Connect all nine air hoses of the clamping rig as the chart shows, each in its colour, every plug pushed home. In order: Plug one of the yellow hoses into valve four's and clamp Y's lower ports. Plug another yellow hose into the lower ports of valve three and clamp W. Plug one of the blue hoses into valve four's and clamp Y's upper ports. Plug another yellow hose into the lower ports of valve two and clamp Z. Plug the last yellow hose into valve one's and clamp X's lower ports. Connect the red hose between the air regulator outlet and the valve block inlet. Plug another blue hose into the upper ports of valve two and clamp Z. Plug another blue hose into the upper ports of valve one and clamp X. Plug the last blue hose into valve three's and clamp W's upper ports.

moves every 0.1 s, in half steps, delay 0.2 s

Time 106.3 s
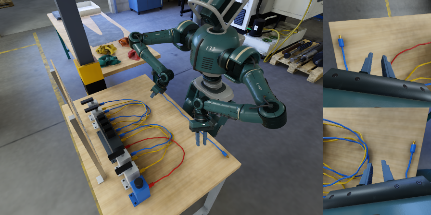C545 R483696481456586525558506581024e460621519 L551697381506587450402494479025e600622363

R547530581505538496500 L591532514502464494500
R534526561504528498500 L572526514503472495500
R524518540502518497500 L550518511502482497500
R511508519 L524510507501492498500
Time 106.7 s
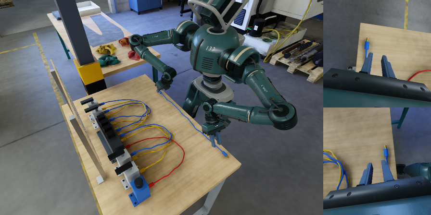C545 R493702500468587539579501562024e459628527 L571702384522587455412498453025e611626364

L508504503
hold
hold
R496510502 L502508494500498500500
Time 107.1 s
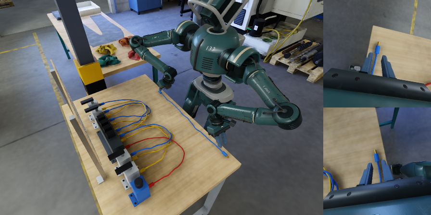C545 R497704505473587542583500555024e459631530 L577705386527587458416500446025e615627365

R493520507 L505518489
R490532512500502500500 L509530482
R487538516e500508514 L510536481
R488538518 L512538482
